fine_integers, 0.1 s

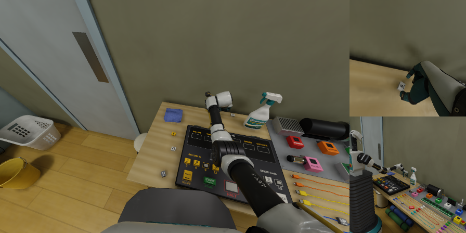R 672 -281 44, 0 0 -100, 82 -57 -1, 25, tips 15 19 124, 15 75 125, 6 43 74, -10 40 66, -22 39 60. Base. Camera 78 1 649, 66 4 -75, 5 -100 0
67187,-28083,4384,-27806,-14525,48,2529,1494,1867,12427,1524,7461,12516,650,4329,7373,-977,3967,6624,-2161,3920,5967,0,0,0

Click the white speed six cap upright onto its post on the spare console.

67044,-28089,4380,-27804,-14523,53,2593,1504,1838,12430,1523,7476,12519,651,4321,7324,-978,3970,6637,-2097,3899,5928,-2,-10,-3
